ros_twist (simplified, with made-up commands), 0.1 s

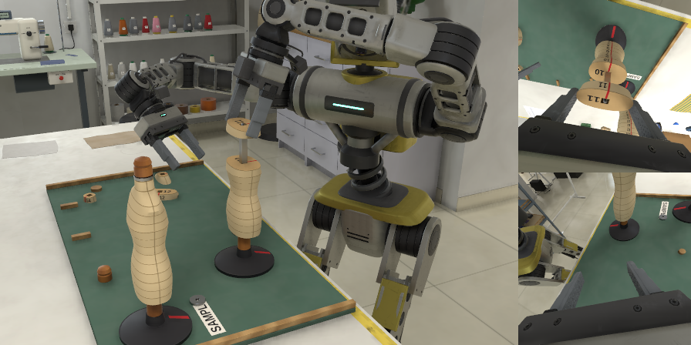R 330 -282 158, 0 74 -67, 100 0 0, 75. L 419 -63 301, 32 -19 -93, 51 86 0, 88. Base. Camera 1236 532 613, -77 -52 -38, -56 83 0

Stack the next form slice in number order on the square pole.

right_twist: {linear: {x: 0.000, y: 0.000, z: 0.000}, angular: {x: 0.00, y: 0.00, z: 0.00}}
right_gripper: {position: 0.075}
left_twist: {linear: {x: 0.001, y: 0.001, z: -0.169}, angular: {x: 0.00, y: 0.00, z: 0.00}}
left_gripper: {position: 0.078}
cmd_vel: {linear: {x: 0.000, y: 0.000}, angular: {z: 0.00}}
